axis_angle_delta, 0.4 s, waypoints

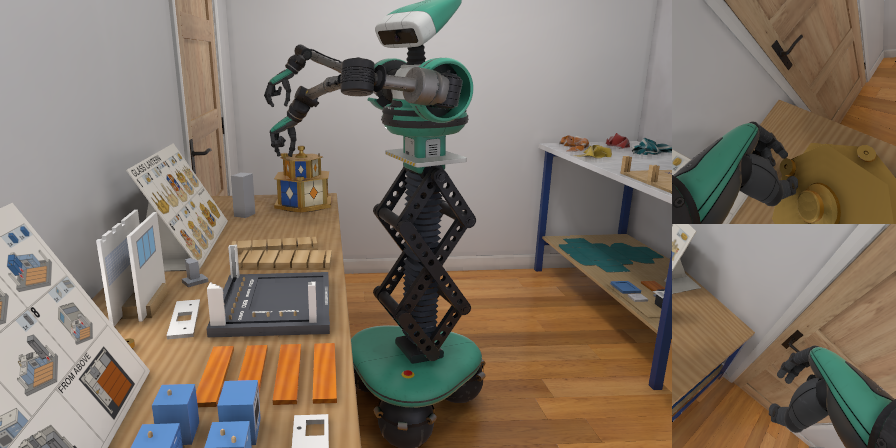R 399 -452 340, 1 0 -100, 99 -15 1, 38, tips 15 20 124, 24 73 126, 6 73 125, -9 40 66, -21 39 60. L 449 -140 192, -1 1 -100, -77 64 1, 17, tips 15 -24 124, 15 -70 126, 6 -43 74, -10 -40 66, -21 -39 60. Base. Camera 822 1744 513, -27 -92 -30, -96 29 -2

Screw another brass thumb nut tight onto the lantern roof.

right position: 0.0 0.0 0.0; rotation: -0.49 0.03 0.87 0.7; gripper: 3.8; thumb: 0.0 -0.1 0.0; index: 0.1 0.0 0.0; ring: 0.0 -0.1 -0.1; little: 0.0 0.0 0.0
left position: 0.0 0.0 0.0; rotation: -0.68 -0.25 0.69 0.7; gripper: 1.0; thumb: 0.0 -0.4 0.0; index: 0.0 0.7 -0.1; middle: 0.0 0.0 0.0; ring: 0.0 0.0 -0.1; little: 0.0 0.0 0.0
base: 0.0 0.0 0.0
